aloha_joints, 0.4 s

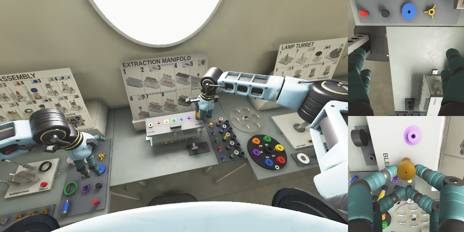R joints 81 40 -99 90 -97 75 -132, 500 -180 172, 0 0 -100, 100 6 0, 19, tips 18 -17 130, 19 18 131, -19 5 127, -19 -6 127. L joints 106 84 -124 140 -103 77 62, 314 275 219, 0 -1 -100, 100 10 0, 112, tips 19 66 131, 19 -66 131, -19 -66 131, -19 66 131. Torso joints 828. Base. Head -5 55. Camera 126 -6 717, 57 -5 -82, -9 -100 0
[1.843, 1.468, -2.161, 2.437, -1.801, 1.338, 1.088, 1.00, 0.019, 0.066, 0.131, 0.019, -0.066, 0.131, -0.019, -0.066, 0.131, -0.019, 0.066, 0.131, 1.415, 0.704, -1.736, 1.578, -1.696, 1.309, -2.302, 0.17, 0.018, -0.017, 0.130, 0.019, 0.018, 0.131, -0.019, 0.005, 0.127, -0.019, -0.006, 0.127, 0.828, 0.000, 0.000, 0.000, -0.089, 0.961]

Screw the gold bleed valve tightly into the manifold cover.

[1.843, 1.468, -2.161, 2.437, -1.802, 1.338, 1.088, 1.00, 0.019, 0.066, 0.132, 0.019, -0.065, 0.132, -0.019, -0.065, 0.132, -0.019, 0.066, 0.131, 1.399, 0.725, -1.721, 1.657, -1.724, 1.321, -1.145, 0.04, 0.019, -0.001, 0.124, 0.019, -0.008, 0.119, -0.019, -0.008, 0.119, -0.019, 0.007, 0.119, 0.828, 0.000, 0.000, 0.000, -0.092, 0.960]
